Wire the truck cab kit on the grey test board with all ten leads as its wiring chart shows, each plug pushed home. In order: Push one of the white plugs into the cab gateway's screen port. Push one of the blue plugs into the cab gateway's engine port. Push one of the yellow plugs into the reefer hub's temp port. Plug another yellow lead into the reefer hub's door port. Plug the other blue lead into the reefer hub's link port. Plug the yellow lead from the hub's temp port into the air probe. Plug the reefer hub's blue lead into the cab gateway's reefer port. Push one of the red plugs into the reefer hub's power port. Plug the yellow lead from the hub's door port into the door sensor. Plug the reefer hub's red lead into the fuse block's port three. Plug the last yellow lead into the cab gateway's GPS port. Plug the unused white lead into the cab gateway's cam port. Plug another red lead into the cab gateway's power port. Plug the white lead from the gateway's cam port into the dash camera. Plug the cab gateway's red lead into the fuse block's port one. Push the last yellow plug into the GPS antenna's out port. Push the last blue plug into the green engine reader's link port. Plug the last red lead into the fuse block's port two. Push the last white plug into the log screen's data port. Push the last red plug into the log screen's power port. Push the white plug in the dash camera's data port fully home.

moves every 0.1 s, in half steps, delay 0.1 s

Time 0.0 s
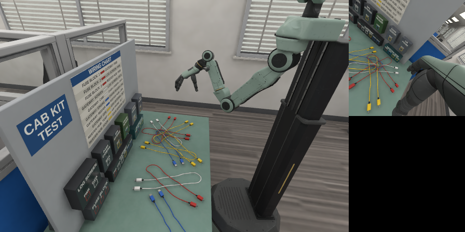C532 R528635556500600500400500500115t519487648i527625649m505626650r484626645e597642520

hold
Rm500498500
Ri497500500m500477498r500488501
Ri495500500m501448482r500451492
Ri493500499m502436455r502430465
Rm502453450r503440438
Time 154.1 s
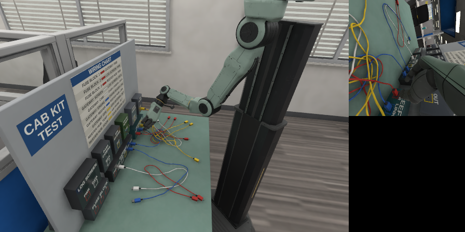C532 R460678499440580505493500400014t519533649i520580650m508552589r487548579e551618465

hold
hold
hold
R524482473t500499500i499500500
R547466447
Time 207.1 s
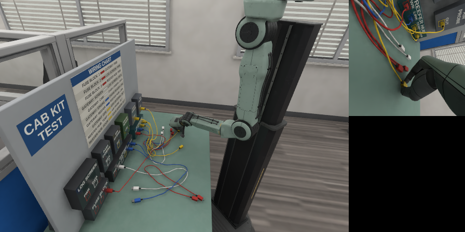C532 R516700523529582549414499552003t519541649i521574651m508552590r487548580e587624426

Rt503526490i505471488m500499496r500500496
Rt505537483i508462481
Rm500500496r500500496
Rm500500496r500500497
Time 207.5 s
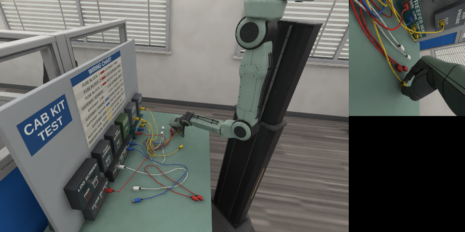C532 R516700524529582550415499552000t518543648i524571650m508552587r487548576e587624426

Rm500500496r500500497
Rt508535484m500500496r500501497
hold
R502502498m500500496r500501497
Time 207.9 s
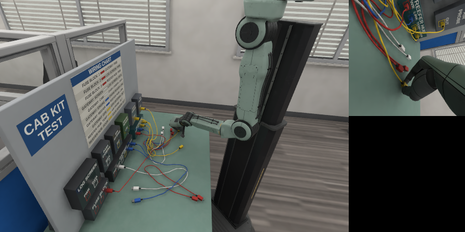C532 R516700523529582549414499552000t517544648i521571650m508552582r487549573e587624426

R502486498
R500464498500498498500m500501497r500501497
R493442488500492500500t507529488i506469486m500501497
R486432473500482500500t506522492i504476490m500501497r500501497
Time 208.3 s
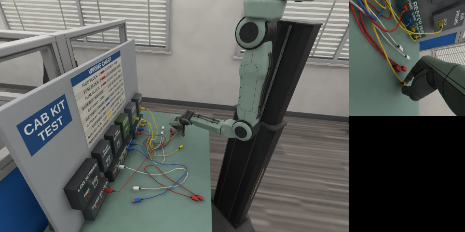C532 R517696523530582549414500551000t518543648i521571650m508552578r487550569e588624425

R476428461500474498500t506517494i503480493r500501498
R471432450500468498500t506521492i504477491m500501499r500502499
R469436446500464500500t506526490i505473489
R469442446500464500500t505529488i506470487
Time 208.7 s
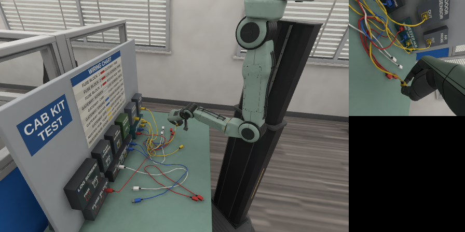C532 R511681515520581554406500534001t520543648i521571650m508553575r487551567e594622421

R469450446500464500500t505533486i506466484
R469458448498462500500t506536483i508463481m500500501
R469468448498462498500
R469476448498464498500
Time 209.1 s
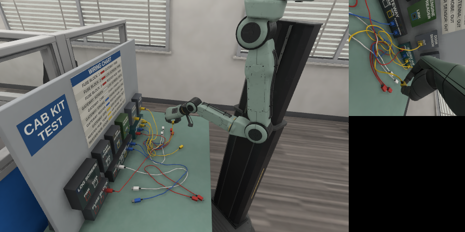C532 R504669503505581558400501507000t520543648i522571650m508554575r487552567e599621418

R469486450496464500500
R471492452496462500500
R471498452498462500500
R471502452498464500500
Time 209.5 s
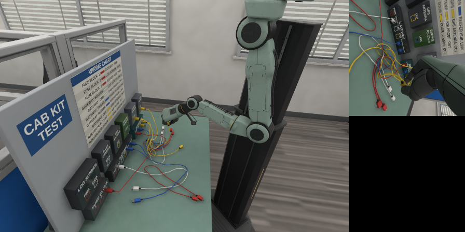C532 R497666491490582557402502479000t520543648i521571650m508554576r487552567e601621419

R473506450498464500500
R473506452498462500500
R473506452498462500500
R473508452498464500500
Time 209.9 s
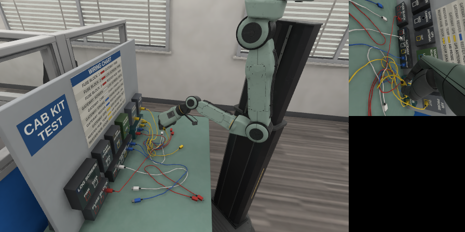C532 R490666480475582552412503453000t520543648i521571650m508554576r487552567e600621420

R473508454496464502500
R473506456496464502500
R475506456498462500500
R475506456498462500500
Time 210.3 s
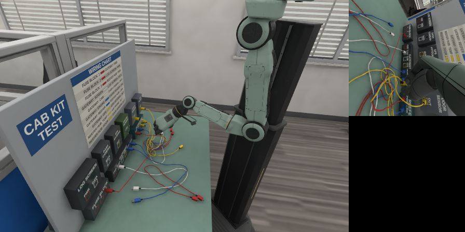C532 R484668470461582542428502430000t520543648i521571650m508554576r487552567e597622423

R475506456498464500500
R475508456498464500500
R474510458498462500500
R472508458498462500500
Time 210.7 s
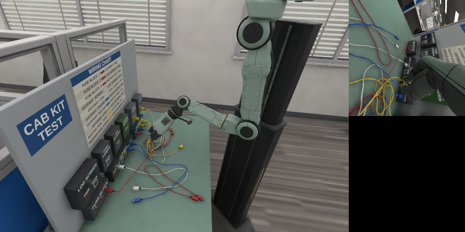C532 R478669459451582529451502413000t520543648i521571650m508554576r487552567e591624428

R472508458498464500500
R470510460496466502500
R454520471496472502500
R433532484498480500500
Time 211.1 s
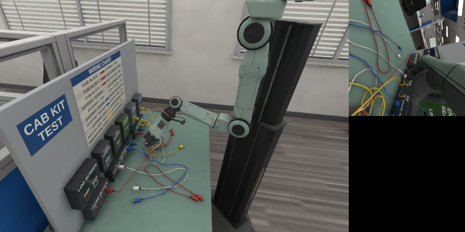C532 R471671449445582514477501403000t520543648i521571650m508554576r487552567e583625433

R430546498500490500500
R438556506
R451558507
R466552506
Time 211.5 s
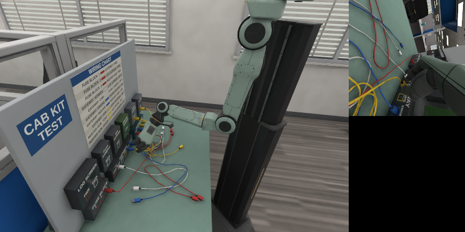C532 R456681447444582508486500401000t520543648i521571650m508554576r487552567e568625440

R478542505
R484532503
R492518504
R498506502
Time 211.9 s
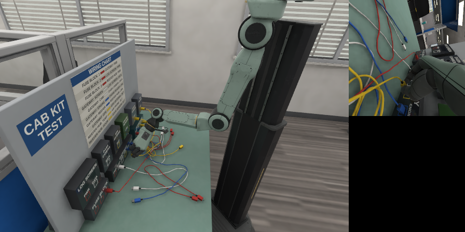C532 R451690448443582508486500401000t520543648i521571650m508554576r487552567e561624443

Rt506533486i507466484
Rt505526490i505472488m500501499r500500499
Rt504519493i503479492m500501498
Rt504516495i503482494
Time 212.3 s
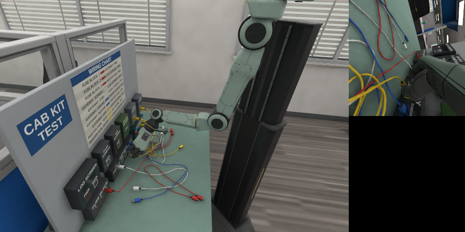C532 R450692449443582508486500401001t520543648i522571650m508554575r487552567e560624443

Rm500499500
Rr500500501
hold
hold
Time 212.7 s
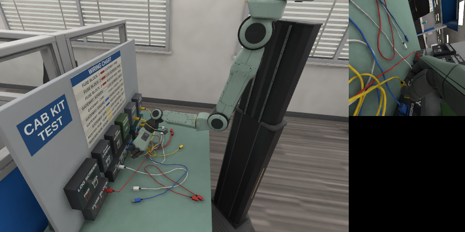C532 R450692449443582509486500401001t520542648i522571650m508554574r487552566e560624443

hold
hold
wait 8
R490498501500502502500
R480496503
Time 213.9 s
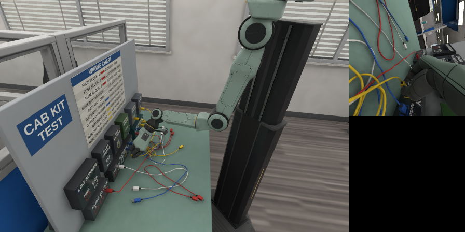C532 R450692449443582509485500401001t521542648i523571650m508554575r487552567e560624443

R482496503500502502500
R488498501
R492500502
R490500501
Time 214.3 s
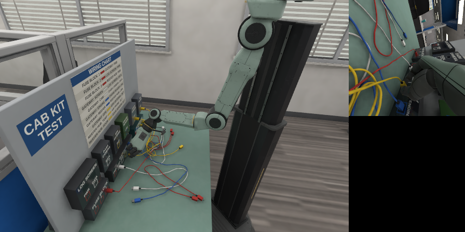C532 R446691449442581509484500401001t521542648i523571650m508554575r487552567e558623444

R488500501
R488498501
hold
Rt504520493i502481493m500500501
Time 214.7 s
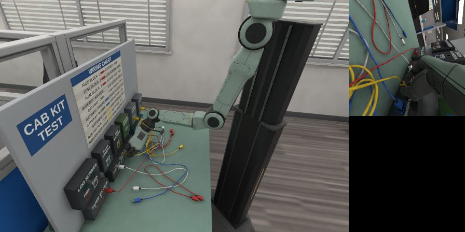C532 R444691450442581509484500401001t521542648i523571650m508554575r487552567e556623445

Rt504524491i503478491
Rt505527489i504474489
Rt505531487i505470486
Rt503524491i500476490m500501499
